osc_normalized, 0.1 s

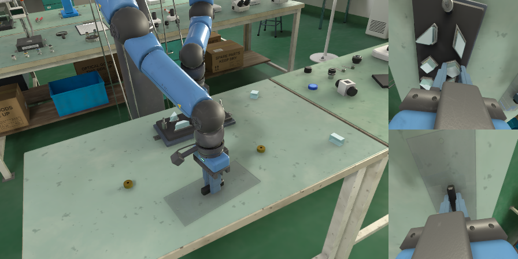R 584 -174 19, 0 0 -100, 100 -7 0, 16. L 325 -24 53, 0 0 -100, 98 -20 0, 31. Base. Camera 1024 -517 596, -68 46 -57, 60 79 -7

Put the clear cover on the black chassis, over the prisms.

[0.000, 0.000, 0.000, 0.000, 0.000, 0.000, 0.79, 0.000, 0.000, 0.000, 0.000, 0.000, 0.000, 0.47, 0.000, 0.000, 0.000]
